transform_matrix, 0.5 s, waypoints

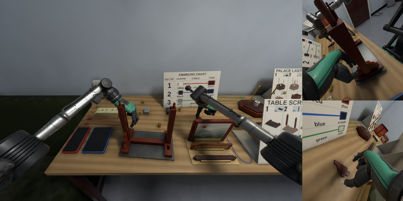R 627 -325 867, 2 -3 -100, 35 -94 3, 47, tips 15 4 124, 15 89 126, 6 43 74, -10 40 66, -21 39 60. L 513 115 912, -19 1 -98, 12 99 -2, 21, tips 15 -28 124, 24 -63 125, 6 -64 126, -10 -41 58, -22 -41 52. Base. Head 0 30. Camera 136 0 1334, 81 0 -59, 0 -100 0
right matrix: 0.936 0.352 0.017 0.627 0.352 -0.936 -0.027 -0.325 0.006 0.031 -0.999 0.867; gripper: 0.047; thumb: 0.015 0.004 0.124; index: 0.015 0.089 0.126; middle: 0.006 0.043 0.074; ring: -0.010 0.040 0.066; little: -0.021 0.039 0.060
left matrix: -0.974 0.122 -0.193 0.513 0.122 0.992 0.008 0.115 0.193 -0.016 -0.981 0.912; gripper: 0.021; thumb: 0.015 -0.028 0.124; index: 0.024 -0.063 0.125; middle: 0.006 -0.064 0.126; ring: -0.010 -0.041 0.058; little: -0.022 -0.041 0.052
base: 0.000 0.000 0.000
head: 0.000 0.524

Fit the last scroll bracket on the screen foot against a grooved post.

right matrix: 0.936 0.351 0.017 0.627 0.352 -0.936 -0.028 -0.325 0.006 0.032 -0.999 0.866; thumb: 0.015 0.005 0.124
left matrix: -0.981 0.135 -0.142 0.515 0.147 0.986 -0.079 0.066 0.129 -0.099 -0.987 1.015; gripper: 0.033; thumb: 0.015 -0.023 0.124; index: 0.024 -0.070 0.125; middle: 0.006 -0.071 0.125; ring: -0.010 -0.040 0.066; little: -0.021 -0.039 0.060
